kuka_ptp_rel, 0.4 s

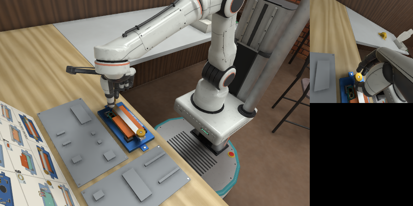R joints 2 16 96 -67 113 94, 524 -135 67, -1 0 -100, -61 -79 1, 31, tips 21 39 177, 34 91 178, 9 91 178, -14 59 83, -31 57 75. Torso joints 323. Base. Camera 837 396 616, -53 -52 -67, -77 63 12

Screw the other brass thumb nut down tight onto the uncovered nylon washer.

PTP_REL {A1 -0.52, A2 -15.95, A3 19.41, A4 3.06, A5 -35.57, A6 -16.27}
GRIP(29.7)
SET_ring({ring_x 0.2, ring_y -1.6, ring_z 7.6})
SET_little({little_x 0.6, little_y -0.8, little_z 6.0})
